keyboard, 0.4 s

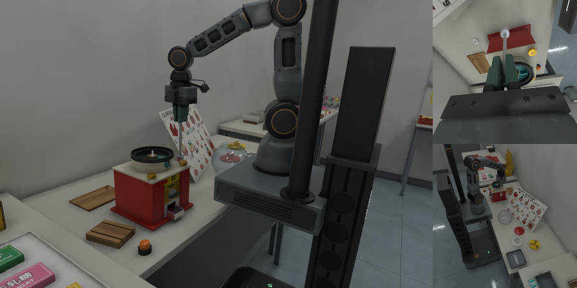R -107 187 910, 1 100 0, 81 -1 -59, 7. Base. Camera 464, 2 29 96, 100 -5 0

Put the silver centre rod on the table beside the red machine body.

> d8 f87 w12 e2 x7
